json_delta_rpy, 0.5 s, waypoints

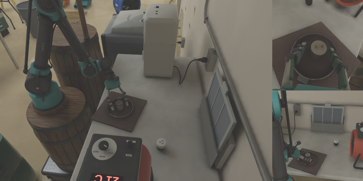R 231 414 39, 66 39 -64, 51 -86 0, 72. Camera 949 622 828, -73 -11 -67, -13 99 -3

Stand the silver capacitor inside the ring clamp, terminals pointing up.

{"arm": {"position": {"x": -43.6, "y": -26.1, "z": 68.4}}}
